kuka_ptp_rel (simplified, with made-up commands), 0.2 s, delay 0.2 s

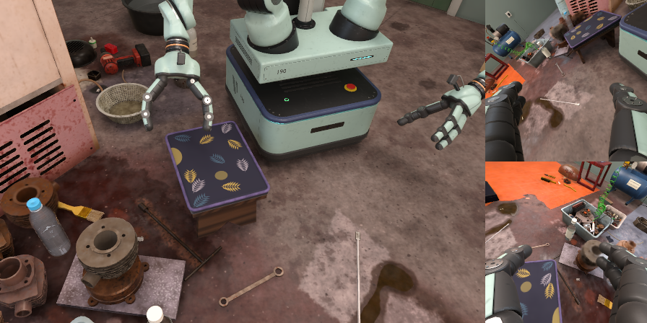R joints 55 5 -5 141 117 38 -99, 420 -577 467, 74 -22 -63, -18 -98 13, 122, tips 0 -74 177, 15 70 178, -15 70 178. L joints 24 44 11 110 32 51 -92, 559 102 387, 6 -84 -53, -90 19 -40, 152, tips 0 92 177, 15 -91 178, -15 -91 178. Torso joints 8. Camera 1142 -688 1090, -64 26 -73, 33 94 4

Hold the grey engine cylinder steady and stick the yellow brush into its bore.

R: PTP_REL {A1 2.44, A2 4.81, A3 -2.18, A4 -2.84, A5 -1.24, A6 3.76, A7 -1.44}
R: GRIP(102.6)
R: SET_thumb({thumb_x 0.0, thumb_y 5.8, thumb_z -0.6})
R: SET_index({index_x 0.0, index_y -0.6, index_z -0.6})
R: SET_middle({middle_x 0.0, middle_y -0.6, middle_z -0.6})
